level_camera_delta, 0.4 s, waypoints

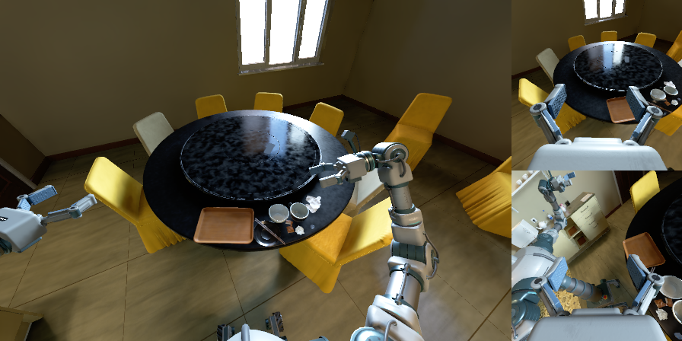R 179 369 367, -94 32 -12, 4 44 90, 96. L -441 322 265, 16 23 96, 98 9 -18, 96. Base. Head -10 43. Camera 893, 0 68 73, 100 0 0

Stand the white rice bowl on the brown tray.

R498500500500500500500 L498501500500500500500 B545595450
